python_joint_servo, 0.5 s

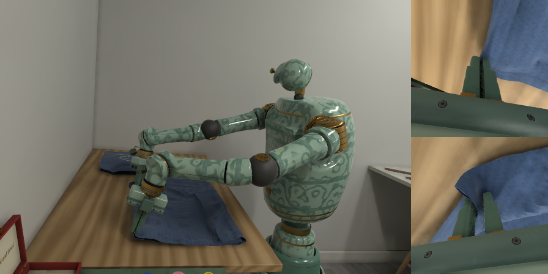R joints 79 3 -60 29 88 -87 -95, 683 -114 831, 15 18 -97, -61 -76 -23, 13. L joints 79 28 -72 54 87 -84 -40, 686 274 846, 29 1 -96, -96 0 -29, 3. Torso joints 288. Base. Camera 695 1171 1319, -20 -96 -19, -98 19 11
right.servo_j([1.387, 0.057, -1.051, 0.502, 1.542, -1.527, -1.661])
right.gripper.move(0.013)
left.servo_j([1.377, 0.493, -1.252, 0.951, 1.526, -1.466, -0.705])
left.gripper.move(0.003)
torso.move(0.288)
base.move(0.000, 0.000, 0.000)

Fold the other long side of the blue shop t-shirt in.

right.servo_j([1.384, 0.074, -1.049, 0.541, 1.546, -1.547, -1.634])
right.gripper.move(0.029)
left.servo_j([1.377, 0.493, -1.253, 0.954, 1.524, -1.465, -0.702])
left.gripper.move(0.001)
